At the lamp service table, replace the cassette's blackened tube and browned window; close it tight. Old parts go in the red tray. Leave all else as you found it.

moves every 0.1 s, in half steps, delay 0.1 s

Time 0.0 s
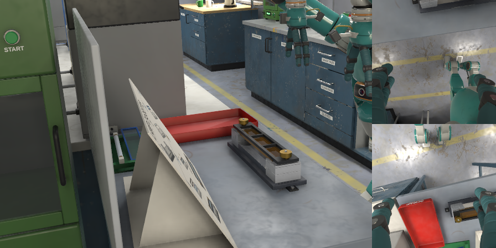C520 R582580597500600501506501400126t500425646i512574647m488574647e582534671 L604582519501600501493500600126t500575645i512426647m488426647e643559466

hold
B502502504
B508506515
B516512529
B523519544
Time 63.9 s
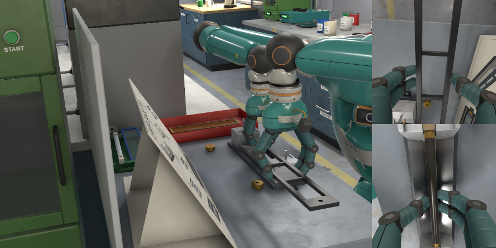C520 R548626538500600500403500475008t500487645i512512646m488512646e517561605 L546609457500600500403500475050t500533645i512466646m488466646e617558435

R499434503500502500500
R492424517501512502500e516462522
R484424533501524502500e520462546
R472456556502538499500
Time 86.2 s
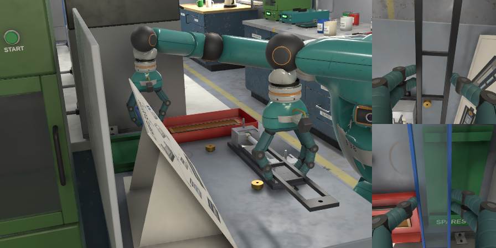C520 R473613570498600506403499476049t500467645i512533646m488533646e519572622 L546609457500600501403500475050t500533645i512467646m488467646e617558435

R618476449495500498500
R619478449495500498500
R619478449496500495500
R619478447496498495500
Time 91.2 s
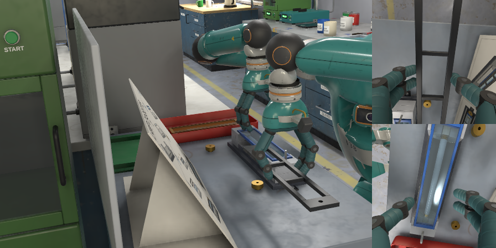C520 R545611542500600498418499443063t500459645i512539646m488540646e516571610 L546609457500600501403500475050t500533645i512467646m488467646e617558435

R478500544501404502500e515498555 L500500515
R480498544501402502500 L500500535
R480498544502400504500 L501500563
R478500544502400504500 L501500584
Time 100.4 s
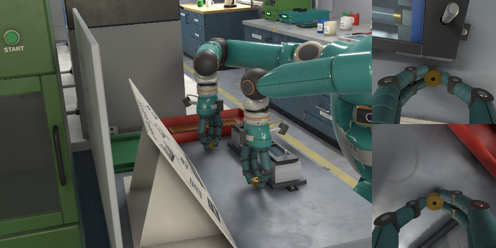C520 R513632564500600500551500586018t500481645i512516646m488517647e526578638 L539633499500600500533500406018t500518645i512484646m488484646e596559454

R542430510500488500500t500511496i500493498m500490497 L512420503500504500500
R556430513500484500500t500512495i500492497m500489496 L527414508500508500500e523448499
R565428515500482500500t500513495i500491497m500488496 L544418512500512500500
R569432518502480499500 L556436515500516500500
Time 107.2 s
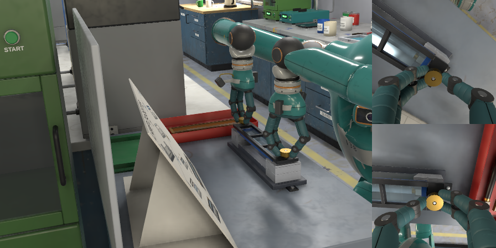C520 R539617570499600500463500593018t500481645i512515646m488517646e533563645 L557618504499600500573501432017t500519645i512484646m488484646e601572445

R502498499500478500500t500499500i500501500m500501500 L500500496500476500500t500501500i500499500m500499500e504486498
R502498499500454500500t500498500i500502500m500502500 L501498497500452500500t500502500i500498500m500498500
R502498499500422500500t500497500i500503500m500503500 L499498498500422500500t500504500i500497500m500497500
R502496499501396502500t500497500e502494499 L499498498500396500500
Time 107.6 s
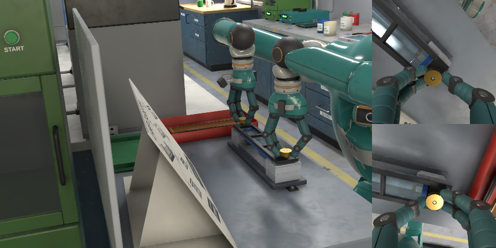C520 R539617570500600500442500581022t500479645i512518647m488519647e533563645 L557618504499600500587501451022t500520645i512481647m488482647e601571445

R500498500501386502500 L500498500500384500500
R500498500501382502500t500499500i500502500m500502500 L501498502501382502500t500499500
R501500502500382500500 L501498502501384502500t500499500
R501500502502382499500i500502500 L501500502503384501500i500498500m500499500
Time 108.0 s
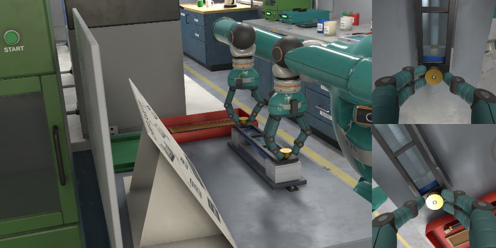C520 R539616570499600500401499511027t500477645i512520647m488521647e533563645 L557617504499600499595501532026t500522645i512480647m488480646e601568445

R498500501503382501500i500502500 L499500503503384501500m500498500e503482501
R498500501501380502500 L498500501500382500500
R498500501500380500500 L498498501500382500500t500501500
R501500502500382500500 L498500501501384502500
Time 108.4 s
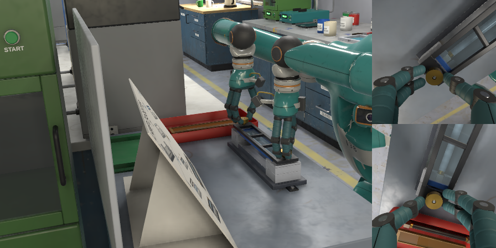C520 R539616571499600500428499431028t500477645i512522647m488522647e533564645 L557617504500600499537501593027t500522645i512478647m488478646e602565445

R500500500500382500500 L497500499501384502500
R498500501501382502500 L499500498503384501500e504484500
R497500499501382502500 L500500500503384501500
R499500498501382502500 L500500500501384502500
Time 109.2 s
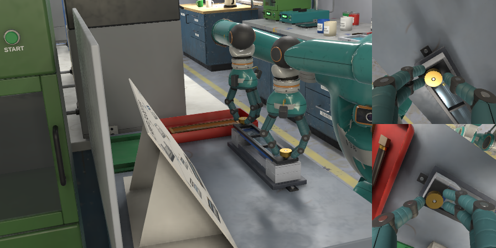C520 R539617571499600500580500440028t500477645i512522647m488522647e533564645 L556618504500600500403500524028t500523645i512478647m488478646e603559446

R499500498500382500500 L499498498501382502500
R499500498500382500500 L500498500503382501500
R500500500501382502500 L500500500502384499500
R502500499501380502500 L502502499500384500500
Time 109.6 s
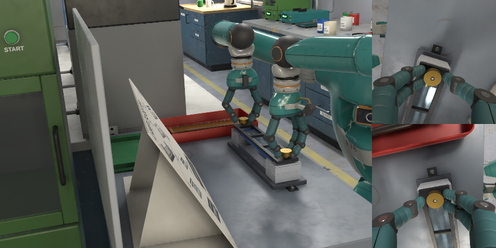C520 R539616570500600500597500523028t500477645i512522647m488522647e532566645 L556617504499600500419500442028t500523645i512478647m488478646e604554447

R501502497501380502500e497502497 L502502499500384500500e507476506
R502502499502382499500 L502502499501384502500m500499500
R502502499500382500500 L500502500501384502500
R500504500500390500500 L501504502503390501500
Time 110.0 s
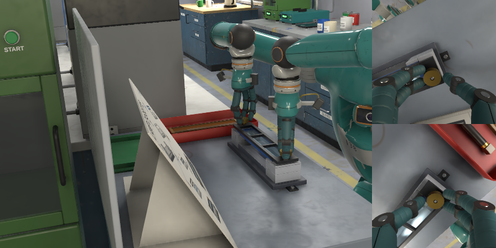C520 R539617570500600500545500589028t500477645i512522647m488522647e531567644 L557618504499600500490499400028t500523645i512478647m488478647e605550448

R500504500501430502500 L501502502502430499500
R500502500501474502500 L500502500500474500500
L499500498
R500500500500500500500
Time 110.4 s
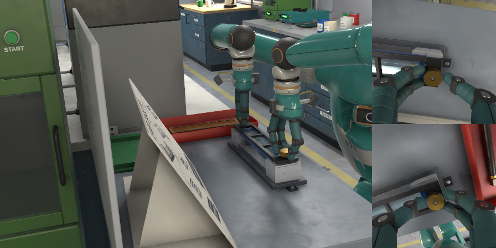C520 R539617570499600500505500600028t500477645i512522647m488522647e531568644 L557618504499600500532500405029t500523645i512478647m488477647e606548449

Rt500504500i500496500m500495500 Lt500497500i500505500m500504500
R500500500499502498500t500505500i500495500 Lt500496500m500505500
R501500502t500505500i500495500m500494500 L500498500501502497500t500496500i500505500
R501498502499502498500t500501499i500499499m500498499 L502498499501504497500t500498500i500501499m500501500
R500500500500510500500t500505498i500497499m500495498 L502500499500512500500t500497499i500504498m500502499
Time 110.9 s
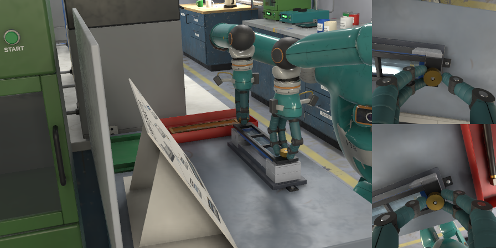C520 R539617570500600500505500600022t500480646i512519647m488519647e532568644 L557618504500600500531500405022t500520645i512481647m488481647e606548449

R500500500502552499500t500510496i500494498m500493497 L500500500500550500500t500493497i500508497m500506498
R498500501502596499500t500512496i500493498m500492497 L500500500500594500500t500494498i500507498m500505498e498514494
R498500501500616500500t500512496i500492498m500491498 L497500499500616500500t500493497i500507498m500506498
R498498501500620500500 L500500500500620500500t500492497i500508498m500506498
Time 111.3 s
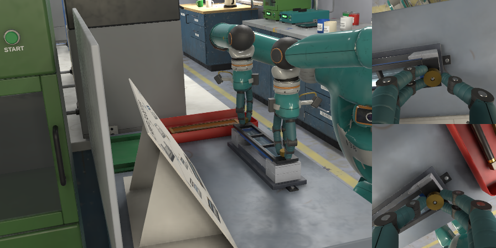C520 R539617570501600500540500591019t500482645i512518646m488517646e531567644 L557618504500600500495500400019t500518645i512482646m488482646e605550448

R499500503500620500500e506488504 L500500500500620500500t500490496i500510497m500508497
R499500503499622498500m500492497 L500500500498622501500
R501500502499622498500t500512495i500491497m500490496 L500500500498622501500t500489496i500511497m500510497
R501500502502622499500t500514494i500490496m500489496 L500498500497620499500t500487495i500512496
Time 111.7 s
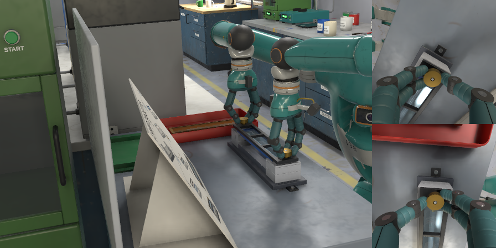C520 R539617570500600500596500527018t500482645i512517646m488517647e533565645 L556618504500600501420500440018t500518644i512483646m488482646e604555447

R501500502502620499500t500512495i500491497m500491497 L500498500499620498500m500511497e496512500
R501500502500620500500t500513495m500490497 L500500500500620500500t500485494i500512496m500512496
R503498501500622500500t500512496i500492497m500491497 L502498499500620500500
R502498499499622498500t500511496i500493497m500492497 L501498497500622500500
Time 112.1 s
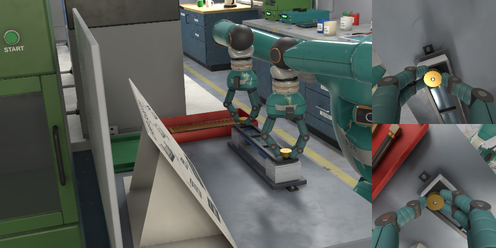C520 R539617571500600500582500442018t500482645i512517646m488517646e533565645 L556618505500600500403500524018t500518644i512483646m488483646e603558446

R502500499499622498500t500513495i500491497m500491497 L501500497500622500500
R502500499500622500500t500511496i500493498m500492497 L501500497498620501500
R502498499500620500500 L501498497498620501500e497512499
R502498499499614498500 L501498497499616498500
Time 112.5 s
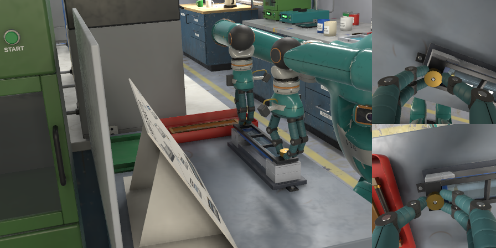C520 R539617571500600500506500400018t500482645i512517646m488517646e533564645 L556618505500600500458500591018t500518645i512484646m488484646e602563446

R501500497499588498500 L501500497500588500500
R499500498502560499500 L501500497500558500500
R500500500500480500500 L500500500500480500500
hold
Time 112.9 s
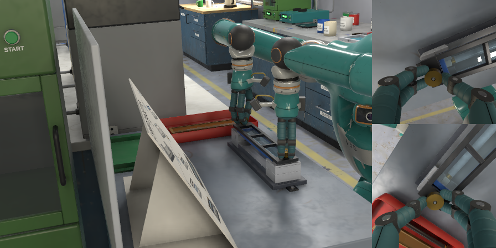C520 R539617571500600500444500417018t500482645i512517646m488517646e533564645 L557618505500600500522500598018t500519645i512484646m488484646e602566445

hold
hold
hold
L499500498500544500500t500481492i500514495m500512496
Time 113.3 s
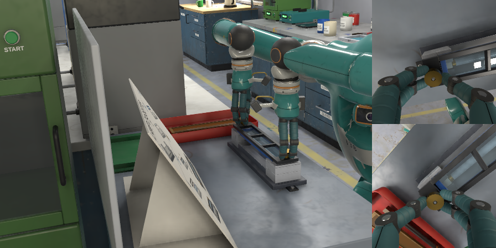C520 R539618571500600500459500409018t500482645i512517646m488517646e534564646 L557618505500600500505500600018t500518645i512484646m488484646e602565446

L500498500500588500500t500477489i500517493m500515494
L500498500500604500500t500476489i500518493m500516494
L499498498500606500500i500519492m500517493e498506501
L499498498498606501500
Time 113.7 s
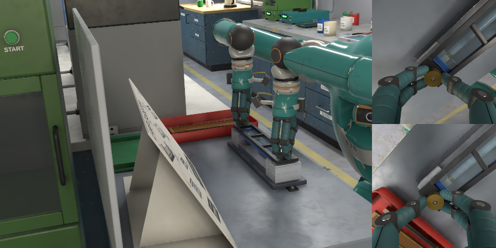C520 R539618571500600500459500409018t500482645i512517646m488517646e534564646 L557618505500600500560499580017t500518645i512484646m488484646e601567445

L500500500498606501500
L500498500500606500500
L500498500499606498500
Rt500510496m500493498 L500498500499608498500
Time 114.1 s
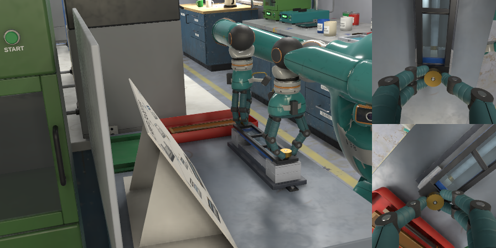C520 R539618571501600500459500409018t500482645i512517646m488517646e534564646 L557618505500600500599500514017t500518645i512484646m488484646e601569445

L500498500500608500500
L500498500500606500500
L498498501500598500500e498504501
L498498501499564498500
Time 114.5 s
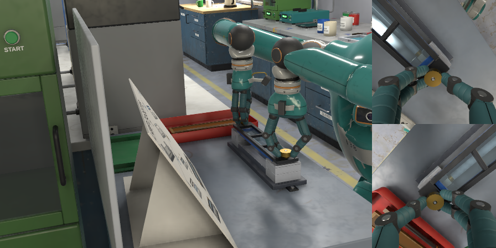C520 R539618571500600500459500409018t500482645i512517646m488517646e534564646 L557618504500600500581500441017t500518645i512484646m488484646e600572445

hold
Rt500512495i500491496m500491497 L501498502500504500500
Rt500511496i500492497m500493498
hold
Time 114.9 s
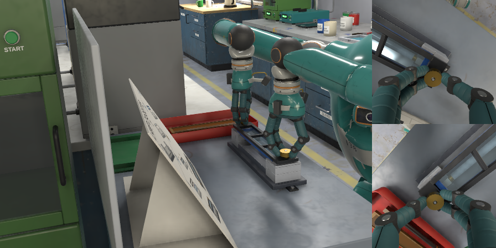C520 R539618571500600500459500409018t500482645i512517646m488517646e534564646 L557618504500600500568500426017t500518645i512484646m488484646e600572446

Lt500482492i500514495m500513495
L499498498500498500500t500494498i500505499m500504499
L498498496500494500500t500501500i500499500m500499500
L501498497500476500500t500502500i500498500m500498500
L501496497500454500500t500503500i500497500m500497500
L499496498500422500500
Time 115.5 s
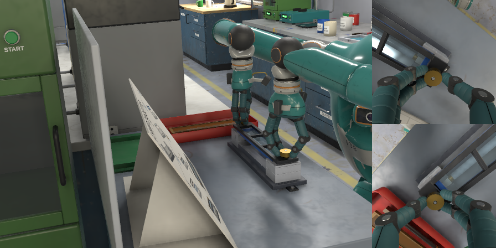C520 R539618571500600500459500409018t500482645i512517646m488517647e534564646 L557618504500600500573500431021t500520645i512482647m488482647e600572445

L500498500500396500500i500499499
L501500502500386500500e506480498
L501500502500384500500i500499500m500499500
L500498500501382502500i500499500
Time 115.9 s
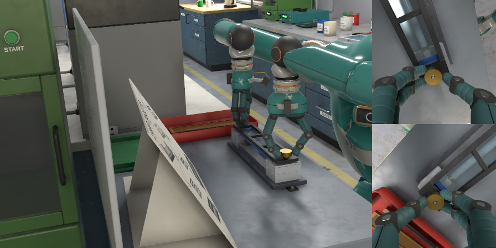C520 R539617571500600500459500409018t500482645i512517646m488517647e534564646 L557617504501600500600499493025t500522645i512480646m488480647e601570445

L500500500501380502500i500498500m500499500
L500500500500382500500
L498500501500382500500
L498500501500382500500
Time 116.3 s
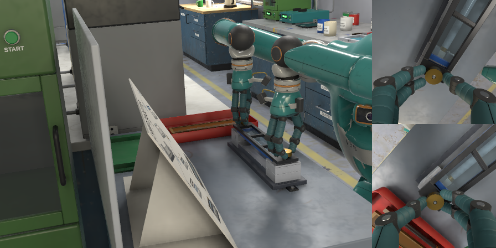C520 R539618571500600500459500409018t500482645i512517646m488517647e534564646 L557617504500600500570500572026t500522645i512479646m488479647e601567445

L498500501500382500500e502482499
L500500500500382500500
L497500499499380503500
L499500498499380503500
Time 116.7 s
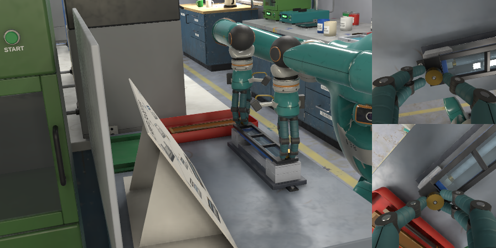C520 R539618571500600500459500409018t500482645i512517646m488517647e534564646 L557617505501600500490500600027t500522645i512478646m488479647e602564446

L500500500500382500500m500499500e505478502
L500500500500382500500
L499500498500382500500
Rm500492497 L499498498501382502500
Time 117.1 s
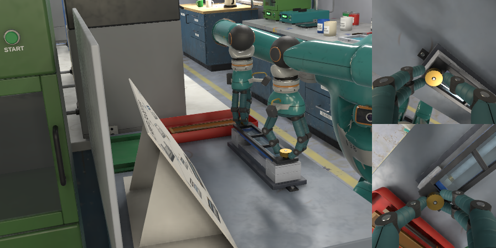C520 R539618571501600500459500409018t500482645i512517646m488517647e533564646 L556618504501600500417501556027t500522645i512478646m488478647e603560446

L499500498501382502500t500501500
L500500500500382500500
L500500500500382500500e504478505
L502500499500382500500
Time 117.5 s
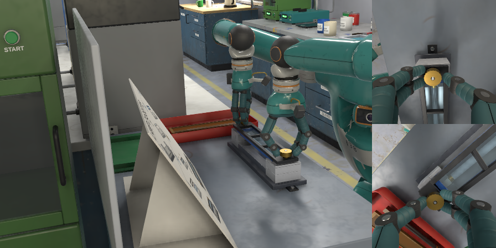C520 R539618571500600500459500409018t500482645i512517646m488517646e534564646 L556617504500600500404500474028t500523645i512478646m488478647e603557447

L502500499501382502500
L502502499500382500500m500499500
L500502500500382500500e506472508
L500502500500382500500
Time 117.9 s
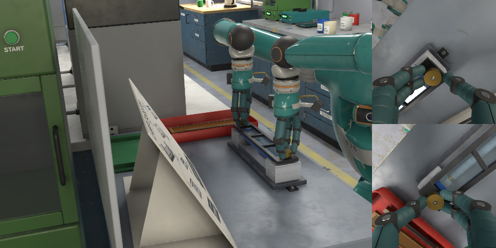C520 R539618571500600500459500409018t500482645i512517646m488517646e534564646 L557617504500600500458500409028t500523645i512478646m488478647e605552447

L502502499501390502500
L502504499500430500500
L500502500500474500500
hold
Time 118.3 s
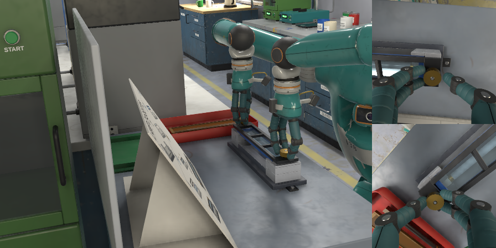C520 R539618571500600500459500409018t500482645i512517646m488517646e533564646 L557618504500600500529500404029t500523645i512478646m488477647e606548449

L500500500500500500500
Lt500497500i500503500m500504500
Lt500496500i500504500m500505500
L501500502500502500500i500504500m500505500
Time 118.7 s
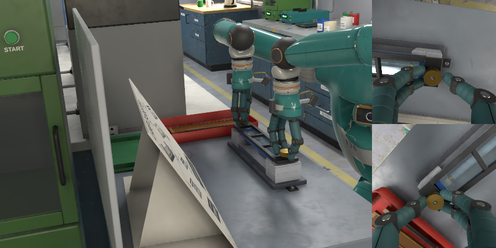C520 R539618571500600500459500409018t500482645i512517646m488517646e534564646 L557618504500600500531500405026t500522645i512479646m488479647e606548449

L501500502501504502500t500496500i500501500m500505500
L500500500500512500500t500501500m500502500
L499500498500550500500t500491497i500506498m500507498
L500500500500594500500t500482492i500514495m500514494
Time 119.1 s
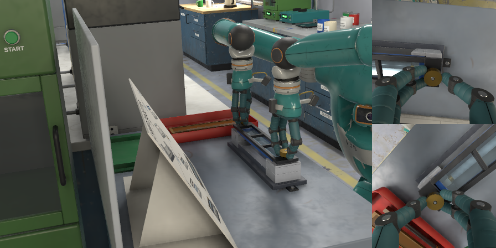C520 R539618571500600500459500409018t500482645i512517646m488517646e534564646 L557618504500600500523500403022t500520645i512480646m488482647e606548449

L500500500500616500500t500475489i500519493m500519492
L500500500499620498500t500477489
L500498500497620499500t500477489i500518493m500519492e495516498
L500498500500620500500t500480491i500516494m500517493
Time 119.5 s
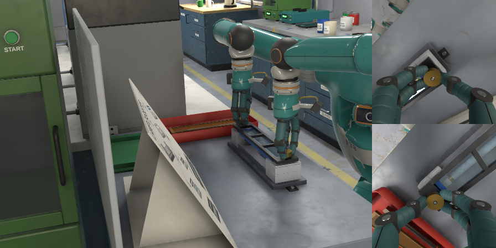C520 R539618571501600500459500409018t500482645i512517646m488517646e534564646 L556618504500600500443500418017t500517644i512483646m488484646e604553447

L500498500500620500500t500477489i500518493m500519492
L502498499500620500500
L502498499498620501500
L502498499498620501500e497510499
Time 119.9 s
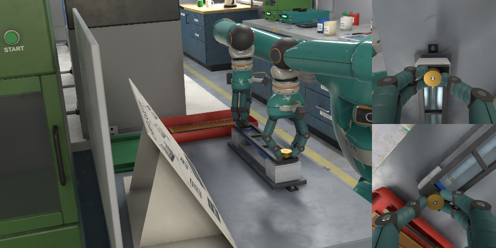C520 R539618571501600500459500409018t500482645i512517646m488517646e534564646 L556618505500600501400500491017t500517644i512483646m488484646e603558446

L502498499497620499500
L502498499499622498500
L501498497500622500500
L501498497500620500500
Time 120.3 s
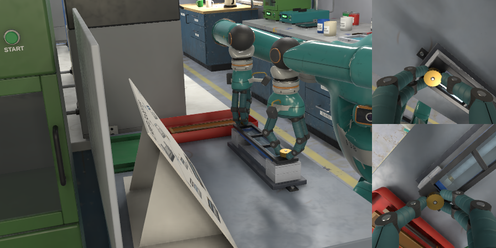C520 R539618571501600500459500409018t500482645i512517646m488517646e533564646 L556618505500600500431500572017t500517644i512483646m488484646e602561446

L501498497498620501500
L501498497498620501500e499508498
L500498496500620500500
L500498496499620498500
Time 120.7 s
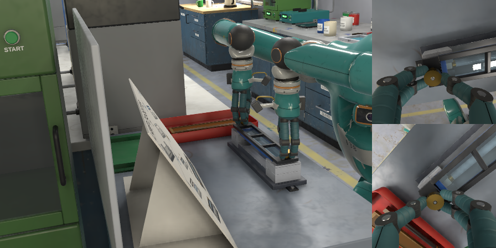C520 R539617571500600500459500409018t500482645i512517646m488517646e534564646 L557618505500600500511500599017t500517644i512483646m488484646e602565446

L500498496499620498500
L500498496500620500500
L498498496500620500500e501506497
L498498496498620501500
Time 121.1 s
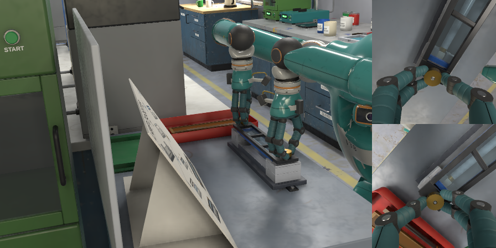C520 R539618571501600500459500409018t500482645i512517646m488517646e533564646 L557618505500600500584500554017t500517644i512483646m488484646e601568445

L498498496498620501500
L498498496500620500500
L498498496500620500500
L499498498500612500500
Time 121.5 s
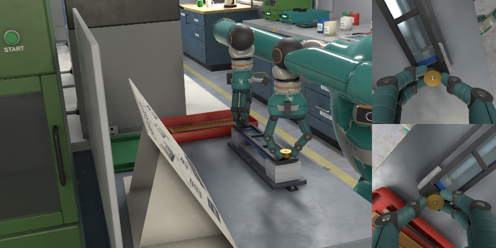C520 R539618571501600500459500409018t500482645i512517646m488517646e534564646 L557618504500600500595500470017t500517644i512483646m488484646e601570445

L499498498500572500500
L499498498499528498500t500480491i500516494m500516493
Lt500484494i500512496m500513496
Lt500482492i500514495m500515494
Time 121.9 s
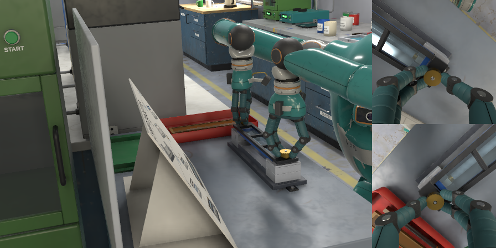C520 R539618571500600500459500409018t500482645i512517646m488517646e534564646 L557618504500600500574500432017t500517644i512483646m488484646e601572445

Rm500493498 L500498500t500485494i500512496m500512496
Lt500495498i500504498m500504498
L500498500500494500500t500501500i500499500m500499500
L502496499501476502500t500502500i500498500m500498500
L503496501501454502500t500503500i500497500m500497500
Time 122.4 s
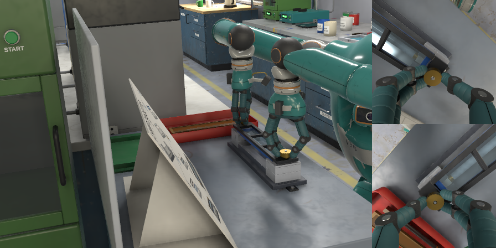C520 R539618571500600500459500409018t500482645i512517646m488517646e534564646 L557618504500600500576500435020t500519645i512481646m488482647e601572445

L501496502500424500500e501484502
L501496502500398500500
L500498500500386500500
L501500502500384500500t500501500m500498500
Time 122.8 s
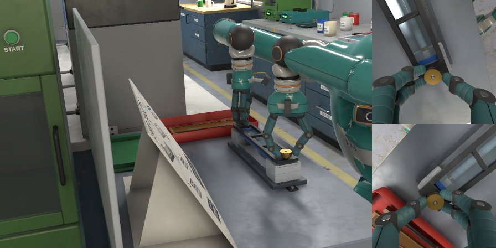C520 R539618571500600500459500409018t500482645i512517646m488517646e534564646 L557617504500600500600500490025t500521645i512479646m488480647e601570445

L498500501500384500500i500499500
L498500501501384502500t500502500e503482501
L500500500501384502500
L501500502501384502500
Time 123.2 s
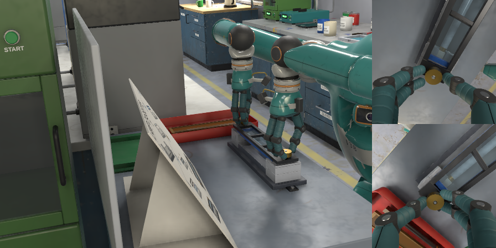C520 R539618571501600500459500409018t500482645i512517646m488517646e533564646 L557617505500600500573500569028t500523645i512478646m488478647e601567445

L498500501500382500500
L498500501500382500500
L498500501501384502500e504482500
L500500500501384502500
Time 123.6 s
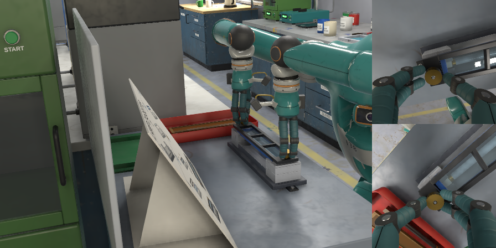C520 R539618571500600500459500409018t500482645i512517646m488517646e534564646 L557617505500600500495500600029t500523645i512478646m488478647e602564446

L499500498500384500500
L499500498500384500500
L499500498501384502500e505480502
L500500500501382502500
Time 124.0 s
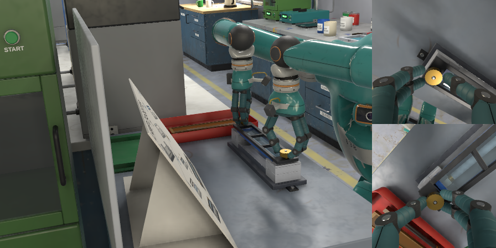C520 R539618571501600500459500409018t500482645i512517646m488517646e534564646 L556617505500600500422500562029t500523645i512478646m488478647e602561446

L500500500501382502500
L499498498500384500500
L501500497502384499500e506476504
L499500498501384502500
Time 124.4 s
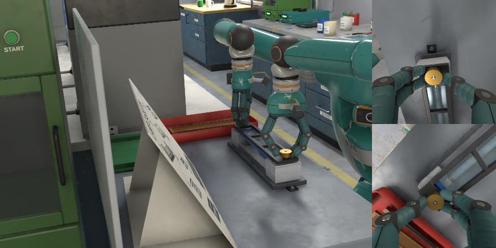C520 R539618571500600500459500409018t500482645i512517646m488517646e534564646 L556617504500600500402500481029t500523645i512478646m488478647e603557447

L500500500501384502500
L502500499500382500500
L502500499500382500500
L502502499501384502500
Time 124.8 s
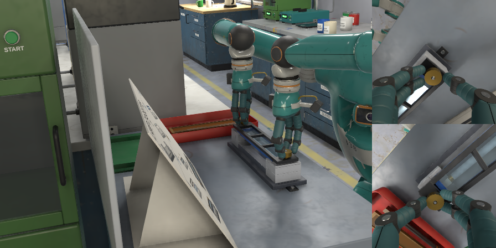C520 R539618571501600500459500409018t500482645i512517646m488517646e534564646 L557617504500600500450500413029t500523645i512478646m488478647e605552448

L502504499501384502500e507476506
L500504500502392499500
L501502502502430499500
L500502500500474500500
